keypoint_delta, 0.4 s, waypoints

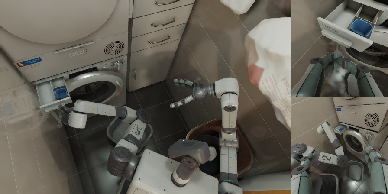R 227 884 429, -86 50 10, 24 23 94, 126, tips 0 -75 146, 12 74 147, -12 74 147. L -344 1179 421, -50 75 42, 63 -1 77, 0, tips 0 2 143, 12 -3 145, -12 -2 145. Camera 1998, 9 91 41, 100 -10 0

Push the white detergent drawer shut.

R501500500499500500500500500i500500500m500500500 L483525524501496506500496508t500494496i500505498m500505498
